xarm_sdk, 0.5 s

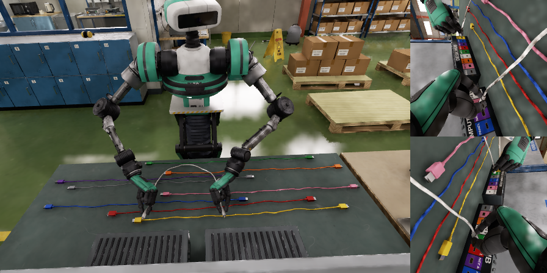R 548 -202 68, 69 -13 -71, 18 98 0, 0, tips 16 36 124, 16 57 127, 6 45 63, -10 42 56, -22 42 51. L 553 93 67, 70 12 -71, -16 99 1, 1, tips 15 -35 124, 16 -56 127, 6 -45 63, -10 -42 56, -22 -42 51. Base. Camera 1079 38 795, -81 0 -59, 2 100 -3
right.set_servo_cartesian([548.3, -202.3, 68.1, -179.9, 44.5, 169.7])
right.set_gripper_position(2)
right.move_thumb(15.6, 35.5, 124.3)
right.move_index(15.8, 56.7, 126.6)
right.move_middle(6.3, 44.8, 62.8)
right.move_ring(-9.7, 42.4, 56.1)
right.move_little(-21.8, 41.8, 51.2)
left.set_servo_cartesian([553.2, 93.4, 66.8, 179.3, 45.2, -171.1])
left.set_gripper_position(4)
left.move_thumb(15.4, -35.2, 124.4)
left.move_index(16.4, -56.4, 126.6)
left.move_middle(6.3, -44.9, 62.9)
left.move_ring(-10.1, -42.5, 56.2)
left.move_little(-21.8, -41.9, 51.3)
base.move(0.0, 0.0, 0.0)

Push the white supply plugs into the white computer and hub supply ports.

right.set_servo_cartesian([593.1, -148.8, 51.3, -180.3, 44.5, 179.2])
right.set_gripper_position(0)
right.move_thumb(17.0, 50.0, 119.4)
right.move_index(18.3, 41.8, 121.7)
right.move_middle(6.3, 44.8, 62.6)
right.move_ring(-10.1, 42.1, 56.2)
right.move_little(-21.4, 41.6, 51.4)
left.set_servo_cartesian([596.4, 42.2, 49.0, 179.4, 45.4, -180.7])
left.set_gripper_position(0)
left.move_thumb(16.5, -50.1, 119.5)
left.move_index(18.4, -40.7, 120.9)
left.move_middle(6.3, -44.8, 63.3)
left.move_ring(-10.1, -42.4, 56.4)
left.move_little(-21.3, -41.8, 51.5)
base.move(-0.1, 0.0, 0.0)
